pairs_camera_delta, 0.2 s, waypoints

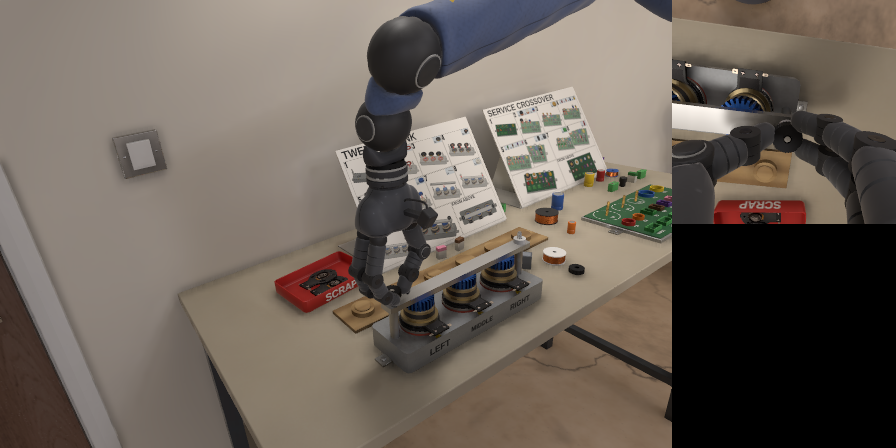R 94 102 709, 11 91 40, -81 31 -49, 15, tips 0 -19 175, 15 16 176, -15 21 177. Base. Camera 1382, -11 -91 -40

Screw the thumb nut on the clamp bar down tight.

position x=-3 y=+0 z=-1 rotation rx=+0.1 ry=+1.8 rz=+0.8 grip=-15 thumb thumb_x=+0 thumb_y=+32 thumb_z=-17 index index_x=+0 index_y=-21 index_z=-11 middle middle_x=+0 middle_y=-28 middle_z=-12 | base forward=+0 left=+0 turn_left=+0.0
